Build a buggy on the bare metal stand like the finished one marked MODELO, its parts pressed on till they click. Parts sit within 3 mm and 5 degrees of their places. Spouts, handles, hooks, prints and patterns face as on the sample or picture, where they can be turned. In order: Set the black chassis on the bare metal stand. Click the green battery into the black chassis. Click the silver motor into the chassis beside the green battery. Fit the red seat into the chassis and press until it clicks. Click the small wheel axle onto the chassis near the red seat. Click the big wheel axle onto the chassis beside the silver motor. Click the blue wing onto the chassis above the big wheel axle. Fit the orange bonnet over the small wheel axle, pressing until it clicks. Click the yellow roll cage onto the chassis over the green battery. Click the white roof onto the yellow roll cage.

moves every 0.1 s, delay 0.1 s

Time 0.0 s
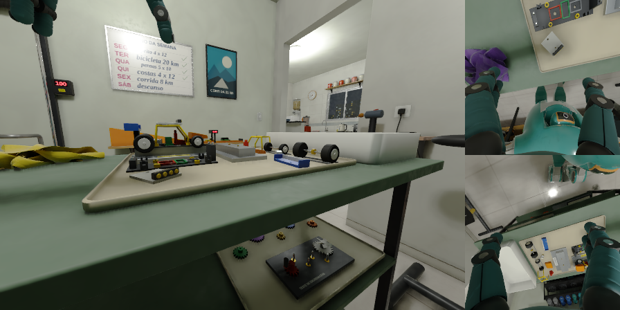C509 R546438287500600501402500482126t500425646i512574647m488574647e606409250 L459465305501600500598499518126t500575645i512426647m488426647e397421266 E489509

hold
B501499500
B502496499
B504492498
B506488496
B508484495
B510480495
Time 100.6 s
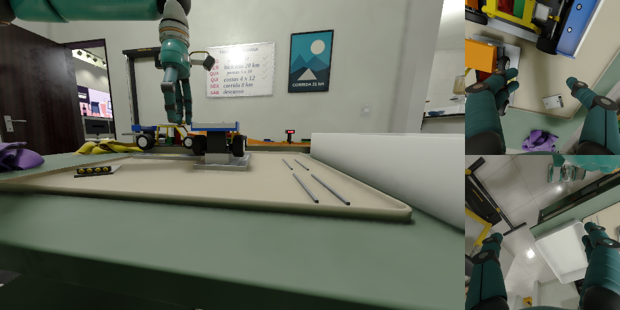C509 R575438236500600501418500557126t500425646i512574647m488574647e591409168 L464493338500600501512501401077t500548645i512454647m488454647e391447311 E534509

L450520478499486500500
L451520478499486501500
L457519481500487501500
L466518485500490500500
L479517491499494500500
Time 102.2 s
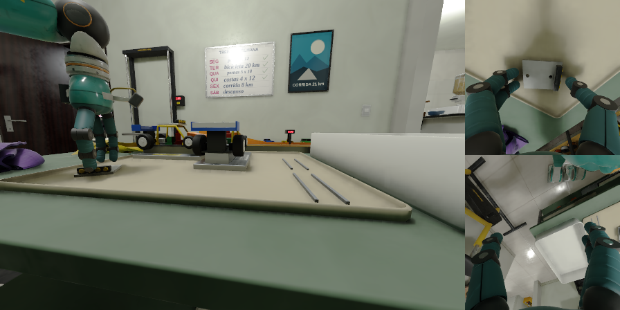C509 R575438236500600501418500557126t500425646i512574647m488574647e591409168 L434513326500600500540500409071t500544645i512456647m488456647e375454282 E534509

Lt500487499i500511499m500511499
Lt500505500i500498500m500497500
Li500497500
Lt500508500m500494500
Lt500504500i500495500m500497500
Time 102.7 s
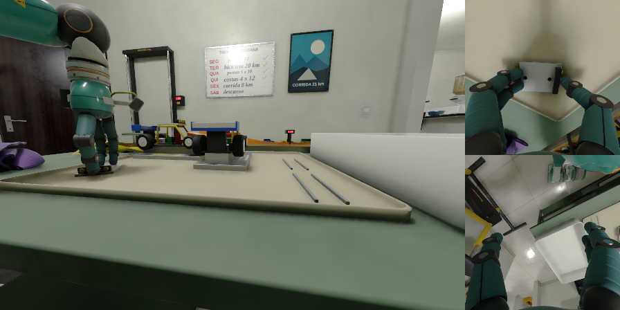C509 R575438236500600501417500557126t500425646i512574647m488574647e591409169 L434514326500600500540500409066t500542645i512459646m488459646e374454281 E534509

hold
Li500497500
hold
Lt500495500i500503500m500505500
Li500505500
Lt500495500
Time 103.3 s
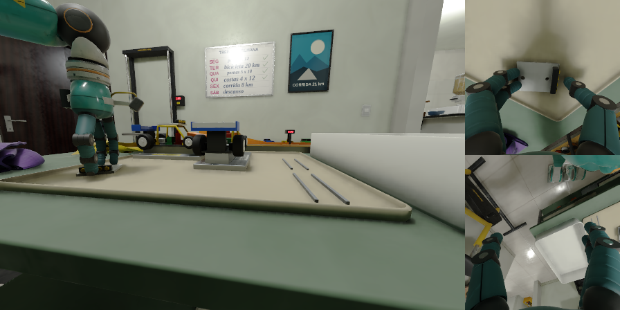C509 R575438236500600501417500557126t500425646i512574647m488574647e591409169 L434514326500600500541500409067t500542645i512457646m488459646e374454281 E534509

Lt500495500i500505500m500505500
Lt500495500i500505500m500505500
Lt500495500i500505500m500505500
Lt500501500i500505500m500500501
Lt500501500i500505500
Li500505500
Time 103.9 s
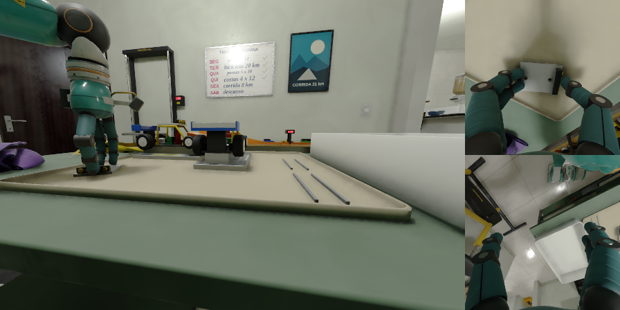C509 R575438236500600501417500557126t500425646i512574647m488574647e591409169 L434514326500600500540500409057t500538645i512464647m488463647e374454281 E534509

Lt500488498i500508499m500508499
Lt500476495i500517497m500517497
Lt500468490i500524494m500524494
L500499500i500525494m500525494
L501490500t500469490i500526493m500527493
L503480502500497500500t500470490i500527493
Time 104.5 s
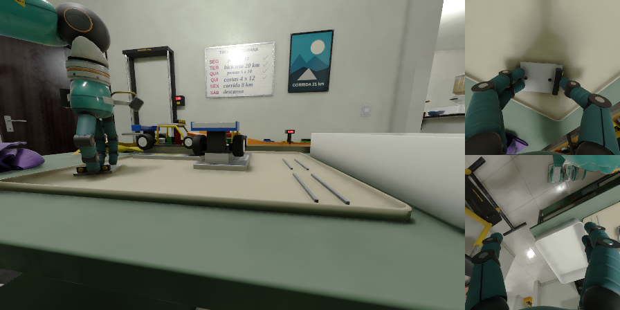C509 R575438236500600501417500557126t500425646i512574647m488574647e591409169 L434513326500600500540500409054t500534645i512464647m488463647e375454282 E534509

L511474506500487500500e504499515
L520472509500476500500e510496527
L527476512501469501500e513491533
L530481513501465501500e518488536
L530484514501464501500e520488535
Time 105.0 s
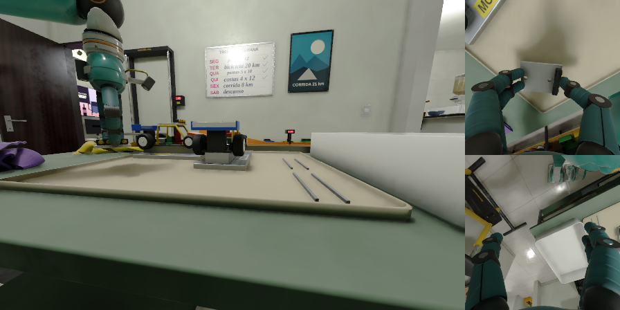C509 R575438236501600501417500556126t500425646i512574647m488574647e591409169 L444500330499600501571501430054t500534645i512463647m488463647e380451295 E534509

L531485514500463501500e522490535
L531485514500463500500e524492533
L531484514501463500500
L530484513501464501500
L530485513500464501500
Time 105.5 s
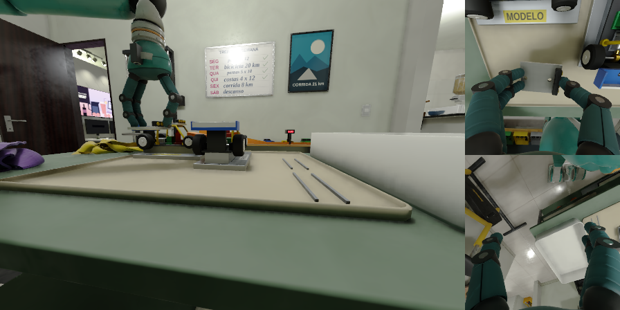C509 R575438236501600501418500557126t500425646i512574647m488574647e591409169 L460491338498600500600502491054t500534645i512463647m488463647e394446313 E534509

L531485514500463501500
L531485514500463501500
L531484513500463501500e530491520
L530484513501464501500
L530484513501464500500
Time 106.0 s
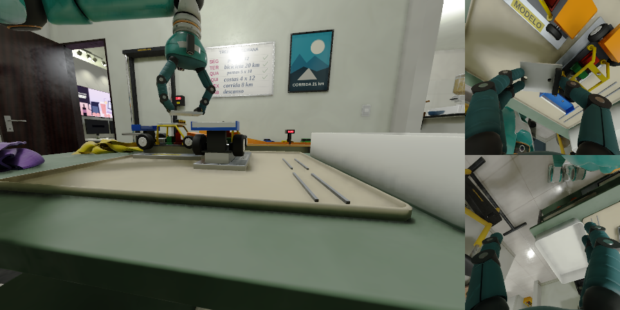C509 R575438236501600501417500557126t500425646i512574647m488574647e591409168 L477483345497600497583504556054t500534645i512463647m488463647e411442326 E534509

L530486514500463500500
L530487514500463500500
L529491513500465501500
L523507510500473500500
L515523507500482500500
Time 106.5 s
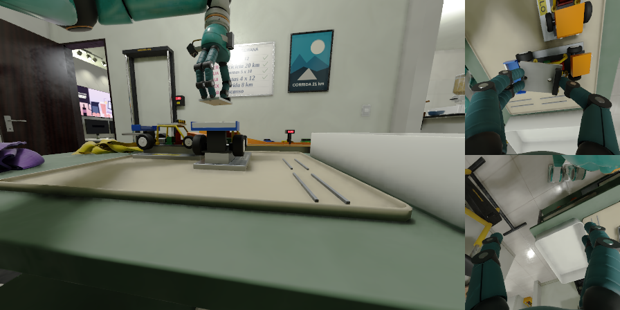C509 R575438236501600501417500557126t500425646i512574647m488574647e591409169 L493476352499600495532505595054t500534645i512464647m488463647e426440332 E534509

L507526503500490500500
L502519501
L500510500
hold
hold
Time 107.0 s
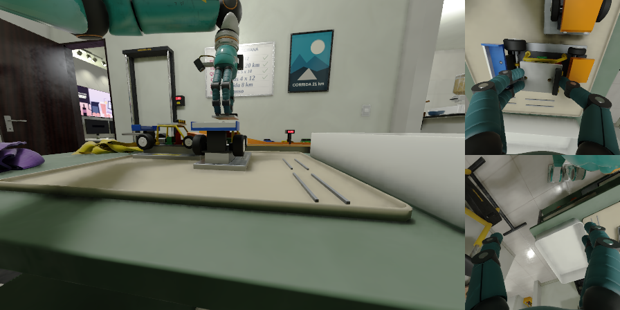C509 R575438236500600501418500557126t500425646i512574647m488574647e591409169 L496486353499600495519505598054t500534645i512463647m488463647e427442333 E534509

hold
hold
L498501501501499499500
L498502502502498499500
L498502502501498499500
hold
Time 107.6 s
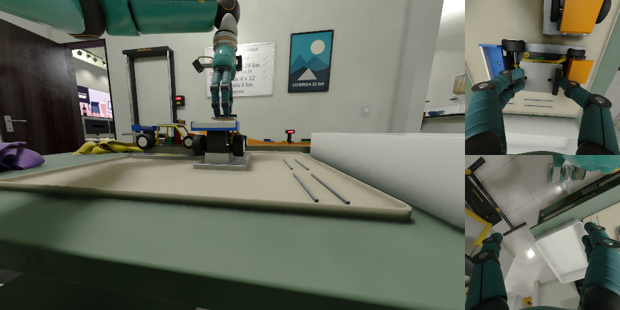C509 R575438236500600501417500557126t500425646i512574647m488574647e591409169 L495487354501600496517504598054t500534645i512463647m488463647e425442333 E534509

L500503500
L501504499
L500505500
L500506500
L500507500
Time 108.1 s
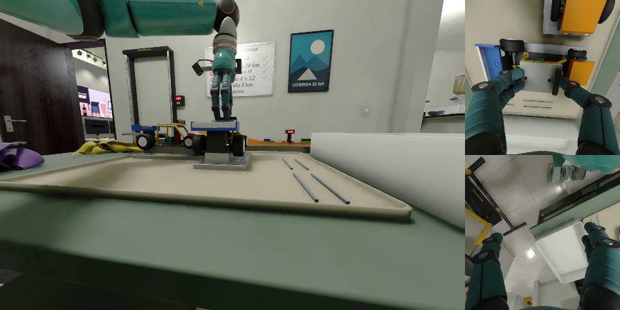C509 R575438236500600501418500557126t500425646i512574647m488574647e591409169 L495489354501600496517504598054t500534645i512463647m488463647e425443333 E534509

L500508500e499498499
L500511500
L500514500
L500517500
L500519500
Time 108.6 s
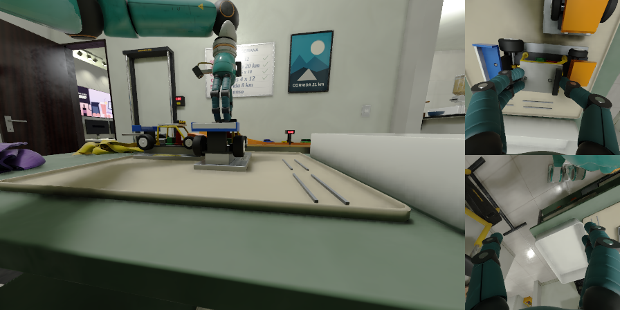C509 R575438236501600501418500557126t500425646i512574647m488574647e591409169 L496490354502600496517504598054t500534644i512464646m488463647e425443333 E534509

hold
Li500526494m500526494
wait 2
L500514500
L500509500t500477494i500520496m500520496
L500506500t500492499i500507499m500507499
L500503500t500501500i500499500m500499500
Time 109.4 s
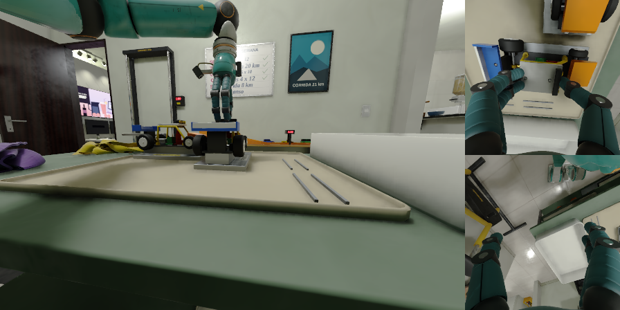C509 R575438236500600501418500557126t500425646i512574647m488574647e591409169 L496489354501600495517504598054t500534644i512463646m488463647e425443333 E534509

Lt500503500i500498500m500498500
L500502499t500504500i500497500m500497500
Lt500504500i500495500m500495500
Lt500510501i500489500m500490500
Li500489500m500488500
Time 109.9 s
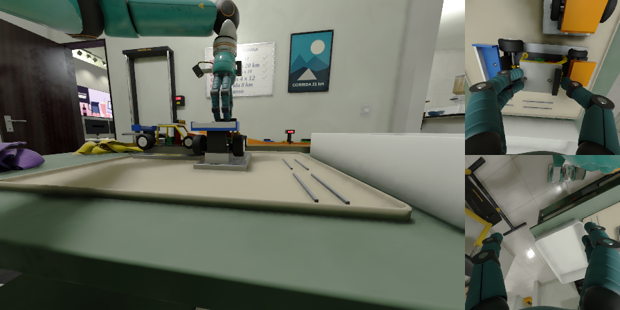C509 R575438236500600501417500557126t500425646i512574647m488574647e591409169 L496489354501600496517504598061t500538644i512460646m488461646e425443333 E534509

Li500494500m500490500
Li500500501m500499500
L500499500t500505500i500498500m500499500
L500491500t500508500i500495500m500496500
L499481499
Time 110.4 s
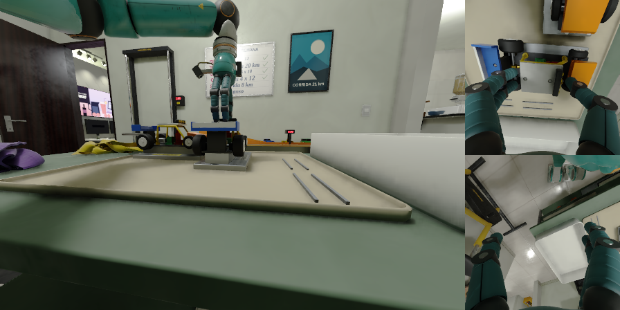C509 R575438236501600501417500557126t500425646i512574647m488574647e591409168 L495489354501600496517504598079t500548645i512452647m488451647e425442333 E534509

L497471495
L494464491m500499500
L491464486
L489469483
L490478486
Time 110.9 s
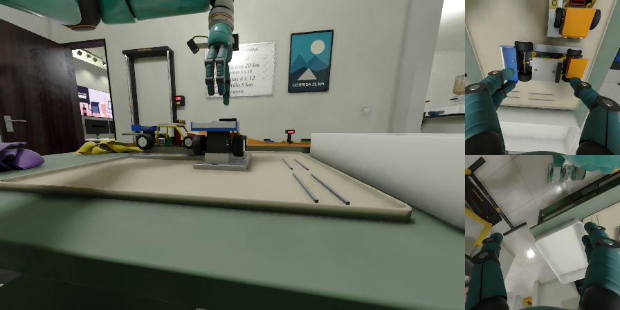C509 R575438236500600501417500557126t500425646i512574647m488574647e591409169 L492471348501600496517503598089t500554645i512448646m488447647e423438330 E534509

L493486491
L497493496
hold
hold
hold
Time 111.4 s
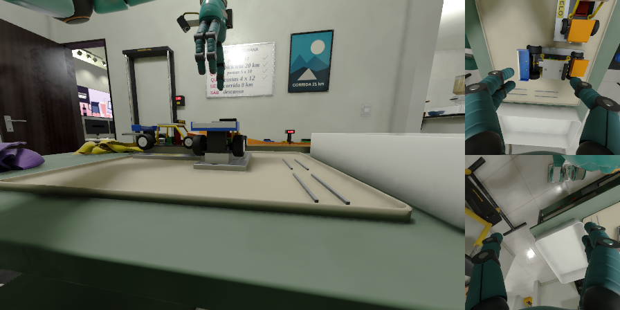C509 R575438236500600501418500557126t500425646i512574647m488574647e591409169 L490467346501600496517503598089t500554645i512448646m488447647e422437330 E534509

hold
hold
hold
hold
hold
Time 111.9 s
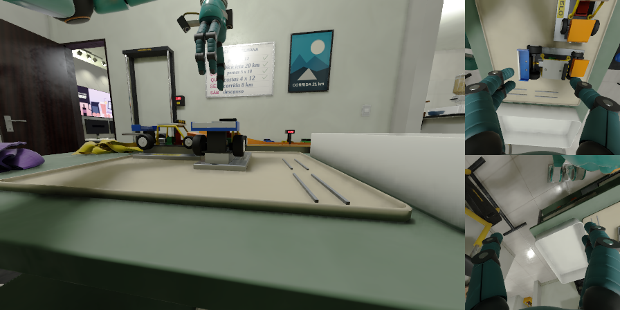C509 R575438236500600501417500557126t500425646i512574647m488574647e591409169 L490467346501600496517504598089t500554645i512448646m488447647e422437330 E534509

hold
hold
hold
hold
hold
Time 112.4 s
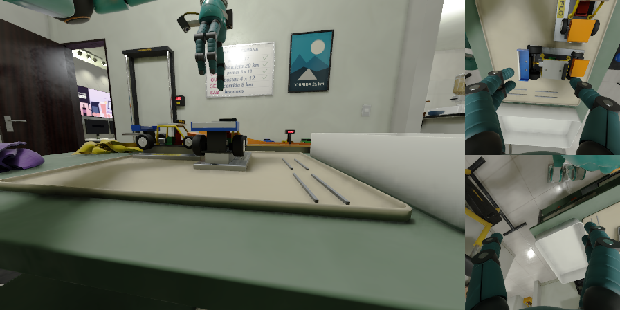C509 R575438236500600501417500557126t500425646i512574647m488574647e591409169 L490467346501600496517504598089t500554645i512448646m488447647e422437330 E534509

done
